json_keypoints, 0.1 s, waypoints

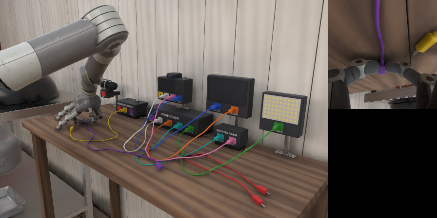R 561 318 8, 9 48 -87, -92 37 11, 9, tips 0 -17 157, 30 116 164, 0 15 159, -30 114 165. Base. Camera -51 -783 392, 70 67 -25, 69 -72 0
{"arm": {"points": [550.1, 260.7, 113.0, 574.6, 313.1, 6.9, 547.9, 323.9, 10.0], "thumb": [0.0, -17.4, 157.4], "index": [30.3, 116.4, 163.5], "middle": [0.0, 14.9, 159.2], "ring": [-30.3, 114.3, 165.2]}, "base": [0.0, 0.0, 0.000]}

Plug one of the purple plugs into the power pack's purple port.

{"arm": {"points": [549.9, 261.8, 139.6, 570.4, 314.7, 33.4, 552.0, 322.2, 35.5], "thumb": [0.0, -0.9, 147.3], "index": [30.3, 105.4, 170.8], "middle": [0.0, -11.6, 142.2], "ring": [-30.3, 103.9, 172.0]}}
